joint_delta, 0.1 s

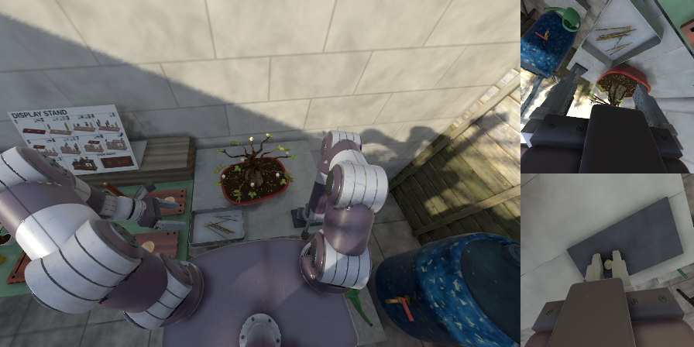R joints 18 45 52 105 -1 -40 0, 304 -269 28, 27 -9 -96, -31 -95 0, 19. L joints 42 14 49 100 -137 -52 -141, 311 254 226, 8 -64 -77, 89 39 -23, 94. Torso joints 806. Base. Camera 12 -10 889, 55 -8 -83, -15 -99 0

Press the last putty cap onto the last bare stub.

R502499499501500502499481 L499501500499500500501501 B500500500
